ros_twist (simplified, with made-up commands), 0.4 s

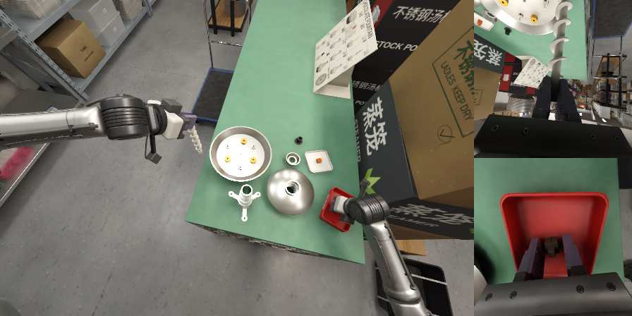R 362 -373 22, 17 -6 -98, -33 -94 0, 30. L 523 157 312, 56 -43 -71, 60 80 0, 10. Base. Camera 221 4 716, 43 3 -90, 6 -100 0

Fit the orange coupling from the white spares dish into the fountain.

right_twist: {linear: {x: 0.023, y: 0.002, z: 0.095}, angular: {x: 0.01, y: 0.00, z: 0.07}}
right_gripper: {position: 0.030}
left_twist: {linear: {x: 0.000, y: 0.000, z: 0.000}, angular: {x: 0.00, y: 0.00, z: 0.00}}
left_gripper: {position: 0.000}
cmd_vel: {linear: {x: 0.000, y: 0.000}, angular: {z: 0.000}}
